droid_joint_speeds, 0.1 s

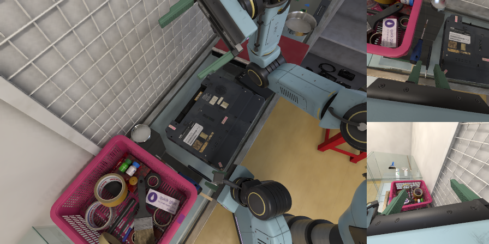R joints 25 58 42 122 -92 88 -23, 376 -429 456, 90 37 -25, 44 -79 42, 110. L joints 50 -14 -75 96 -157 90 45, 337 -235 98, 41 -42 -81, -72 -70 -1, 32. Torso joints 403. Camera 413 -145 734, -3 -43 -90, -98 17 -5

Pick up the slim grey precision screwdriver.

[0.02, 0.03, -0.02, -0.02, 0.01, -0.01, 0.01, 0.00, 0.05, 0.00, -0.02, -0.02, 0.05, -0.02, 0.03, 0.71, -0.010]
